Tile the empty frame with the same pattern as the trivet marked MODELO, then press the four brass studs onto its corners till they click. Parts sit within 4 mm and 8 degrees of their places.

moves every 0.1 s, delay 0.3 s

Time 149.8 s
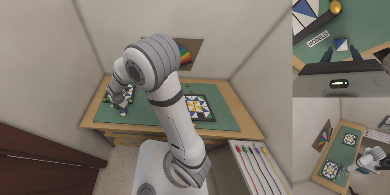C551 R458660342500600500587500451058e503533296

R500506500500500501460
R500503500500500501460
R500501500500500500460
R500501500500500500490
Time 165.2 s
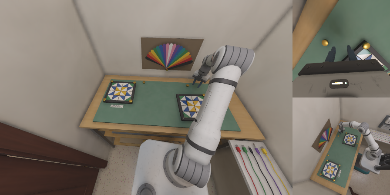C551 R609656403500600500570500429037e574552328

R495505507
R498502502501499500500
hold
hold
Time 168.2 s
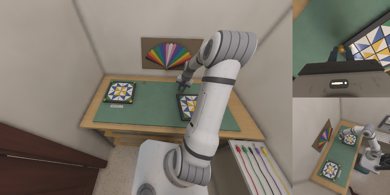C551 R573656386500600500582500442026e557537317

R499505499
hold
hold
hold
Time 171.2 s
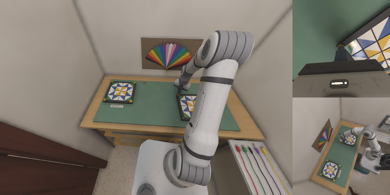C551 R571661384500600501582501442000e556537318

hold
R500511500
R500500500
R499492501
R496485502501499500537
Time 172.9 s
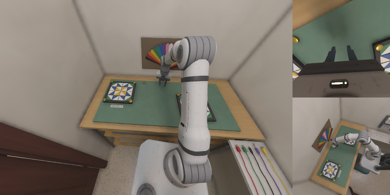C551 R533655406501600500594499466037e537545327

R454502527501491500500
R454505526501491500500
R458507524500492500500
R463508521500493501500
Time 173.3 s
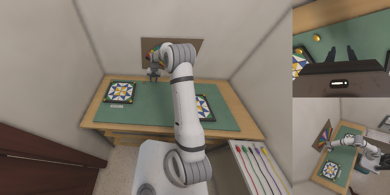C551 R514656417500600500598500479037e528554334

R473509516500494501500
R483508510
R493505504501498500500
R498502501
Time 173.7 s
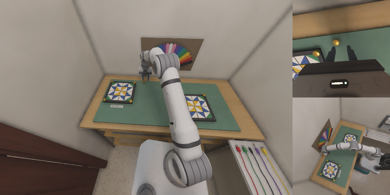C551 R499659425500600499599500490037e520566341

hold
hold
R500512500
R500522500
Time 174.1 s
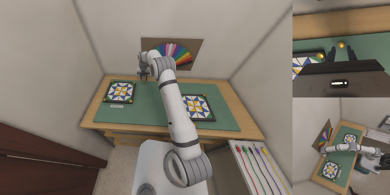C551 R497660427500600500600500491037e519568342

R500523500
R500514500500500500463
R501506500
R500503500
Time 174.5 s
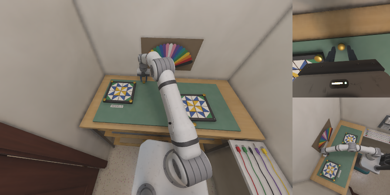C551 R497667427500600500600500491037e519571343

hold
hold
hold
hold
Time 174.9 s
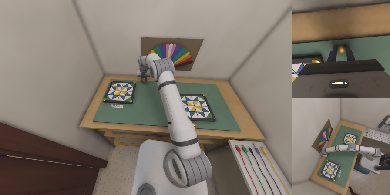C551 R497669427500600500600500491026e519572344

hold
R501492500
R502484498
R506478493
R511478485
R519481474
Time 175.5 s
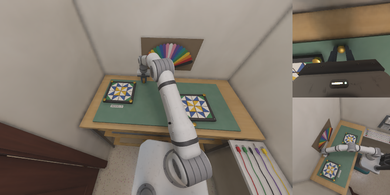C551 R497667427500600500600500491026e519571343

R525485465
R530487459
R533488456
R534492454
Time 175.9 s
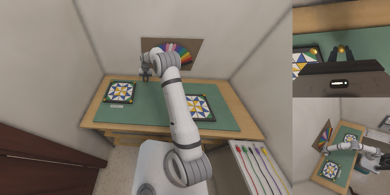C551 R502659419500600500600500491026e522561338

R534496454
R534499455
R534499455
R533499455
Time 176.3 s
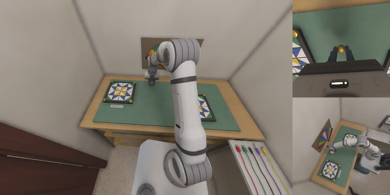C551 R515655401500600501600500491026e529545326

R533500455
R534500455
R534500455
R534499455
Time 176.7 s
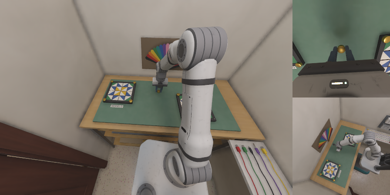C551 R529655383500600501600500491026e536534314

R533499455
R533499455
R534500455
R534500455
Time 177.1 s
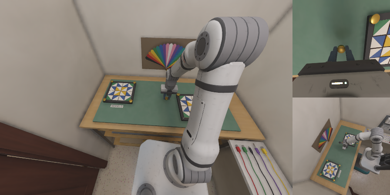C551 R543655364500600501600500491026e542527302

R533500455
R531503457
R529506462
R522509471
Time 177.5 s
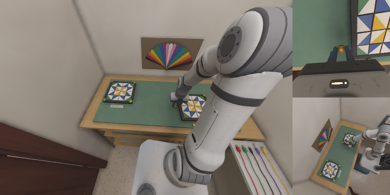C551 R558654343500600501600501491026e548521287

R515509480
R508509489
R504508496
R501505499
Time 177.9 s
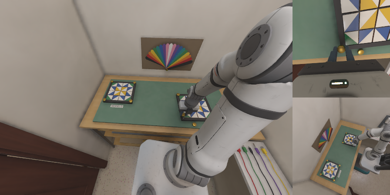C551 R567658330500600501600500491026e551519282

hold
hold
hold
R501503501
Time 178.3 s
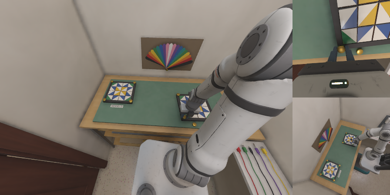C551 R568660328500600500600500491026e552520284

R501506501
R501507501
R500507500
R500505500
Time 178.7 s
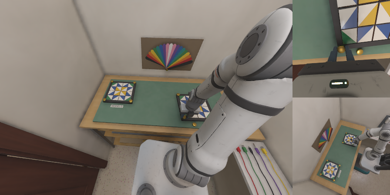C551 R569661329500600500600500491026e553520285

R500504501
hold
hold
R501501501500500500510
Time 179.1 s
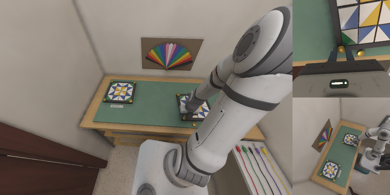C551 R568663329500600500600500491026e553521287

R501499500500500500508
R500494500
R500489500
R500491500
R500496500500500500478
R500500500
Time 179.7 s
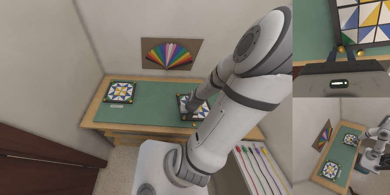C551 R568662329500600500600500491034e552520285

R500501500500500500475
hold
R500501500
R500502500
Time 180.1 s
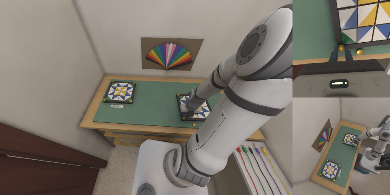C551 R568660329500600500600500491012e552520284

R500504500
R500507500
R500511500
R500516500
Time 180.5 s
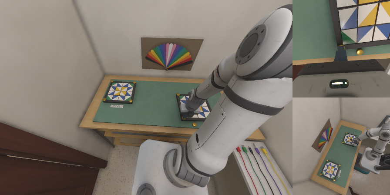C551 R568660329500600500600500491000e552520285

R500519500
hold
R500519500
R501501502500500500510
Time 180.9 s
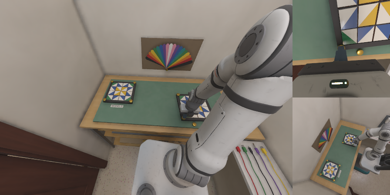C551 R569661330500600501600500491000e553521287

R501501502500500500505
hold
hold
hold
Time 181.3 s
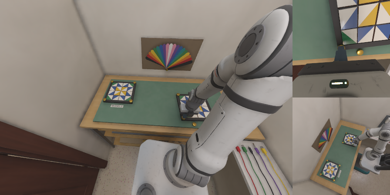C551 R568661329500600500600500491000e553520285

R499500500
R500499500
hold
R500500500
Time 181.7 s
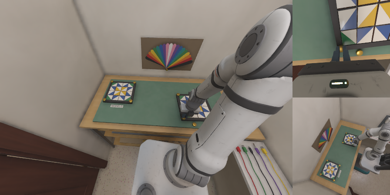C551 R569661329500600500600500491009e553520285

R499503500
R500507499
R500510499
R500513499
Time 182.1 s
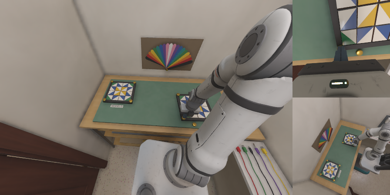C551 R569661329500600501600500491000e553520285

hold
hold
R500506499
R500499499
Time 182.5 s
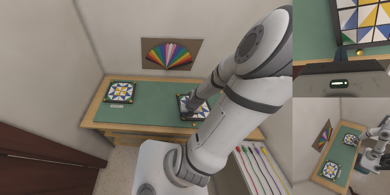C551 R569661330500600501600500491000e553521286

R501492499
R504485497500500500537
R514486491
R525492484
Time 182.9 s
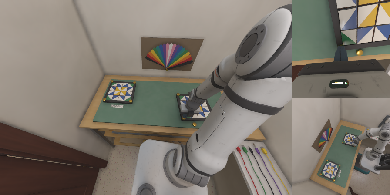C551 R569660329500600500600500491000e553520285

R534500479
R535506478
R528509482
R518509488499500500500
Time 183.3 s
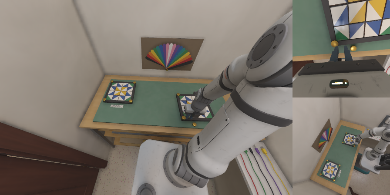C551 R578656323500600501600500491027e554519278

R508505495
R503502499
hold
hold
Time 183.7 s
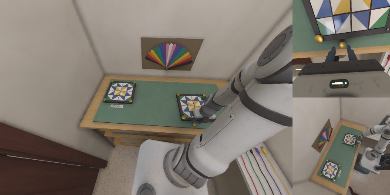C551 R586659318499600500600501491037e558519279

R500512500
R500523500
R500524501
R500515501500500500463
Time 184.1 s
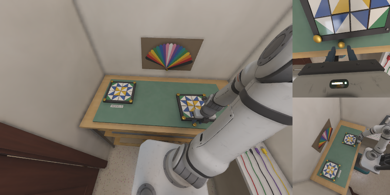C551 R586659318500600500600500491037e558520279

R499507499
hold
R500501500
hold
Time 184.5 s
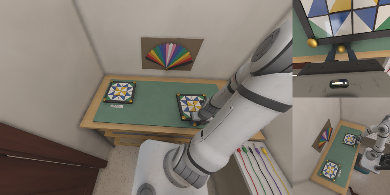C551 R586668318499600500600501491036e564523287

hold
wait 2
R500492500
R502484500
R508479502
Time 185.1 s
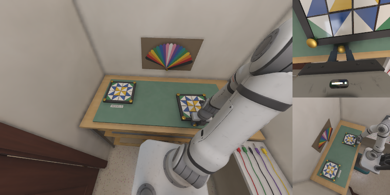C551 R586668318500600500600500491026e564523288

R517479504
R530482508
R539485509
R546488511
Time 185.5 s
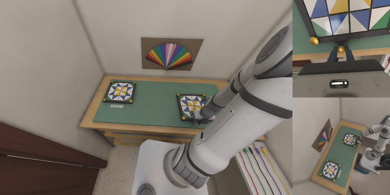C551 R588662318499600500600501491026e562521283

R550490512
R548497511
R544504510
R533509508
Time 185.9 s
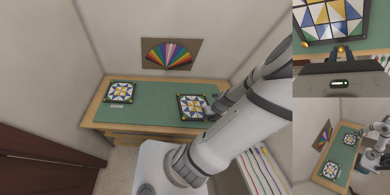C551 R607655323499600500600501491026e567522282

R523509506
R512509503
R506508501
hold
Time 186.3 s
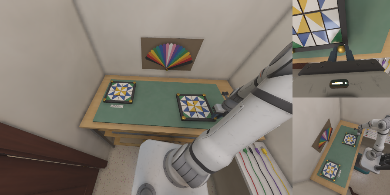C551 R621658326499600500600501491026e577527287

hold
hold
hold
hold
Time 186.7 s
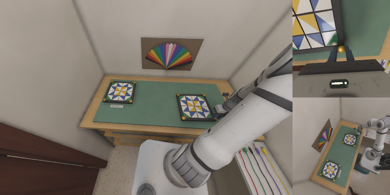C551 R623660326499600500600500491026e579528288

R499503501
R499506501
R500507501
R500506500
R500504500
R500504500
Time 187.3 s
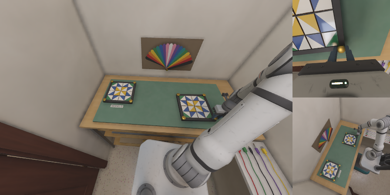C551 R623662326499600500600500491026e580529289

hold
hold
R500501500500501500510
R500501500500500499508
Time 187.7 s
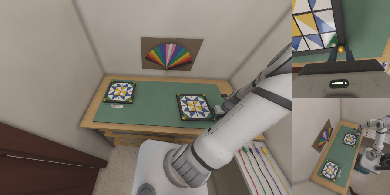C551 R623663326499600500600501491026e580529290

R500500500
R500499500500500500500
R500498500
R500494500
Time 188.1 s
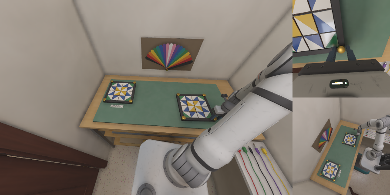C551 R623664326500600500600500491034e580529290

R500489500
R499490500
hold
hold
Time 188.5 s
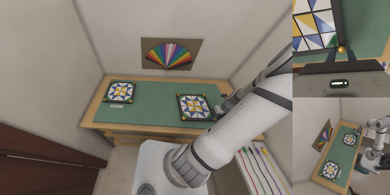C551 R623662326500600500600500491034e579528289

R500500500500500500478
R500500500
R500501500
hold
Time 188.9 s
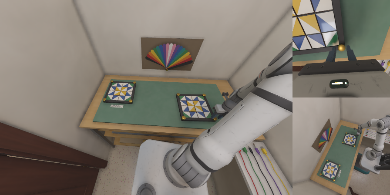C551 R623660326500600500600500491034e578528288

hold
hold
R500500500500500500488
hold
